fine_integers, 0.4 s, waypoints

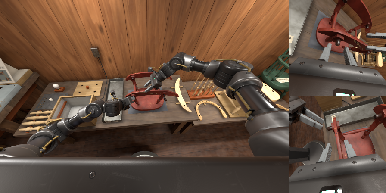R 589 -12 295, -6 64 -77, 100 9 0, 40. L 516 101 256, 70 -31 -65, 8 -86 50, 40. Base. Camera 124 0 827, 59 0 -81, 0 -100 0
58851,-1192,29536,-17268,-18810,-6264,4016,51628,10061,25626,24750,3641,9778,3966,0,0,0

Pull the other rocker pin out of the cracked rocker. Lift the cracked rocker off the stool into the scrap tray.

58645,2116,25668,-17270,-18858,-6326,4016,54273,8744,22987,24697,3618,9870,3966,-2,0,-4
